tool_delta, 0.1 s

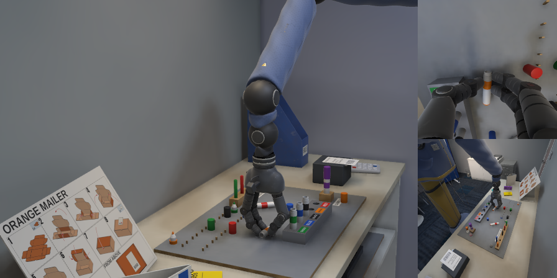R 138 570 1370, 2 100 4, -80 0 60, 13, tips 0 -18 175, 15 18 177, -15 18 177. Base. Camera 603, -1 23 97, 100 3 0

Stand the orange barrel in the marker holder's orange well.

R498500478501501507487t500504499i500496499m500497499 B500500500
